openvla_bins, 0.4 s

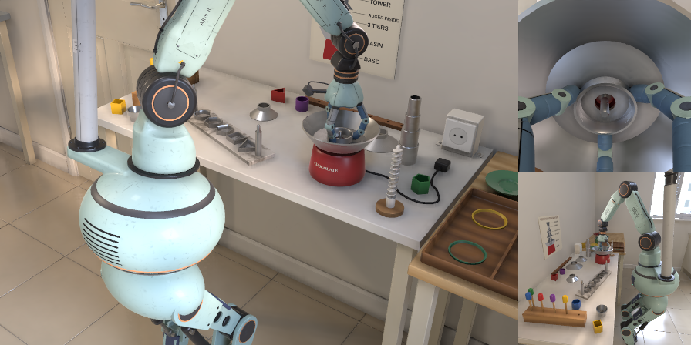R 209 -100 1534, -1 85 52, 60 -41 69, 59, tips 0 -37 146, 33 19 146, -31 18 146. Base. Camera 828, 0 -86 -52

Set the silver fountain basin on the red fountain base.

128 136 133 128 128 128 79 128 128 128 128 128 128 128 128 128 128 128 128
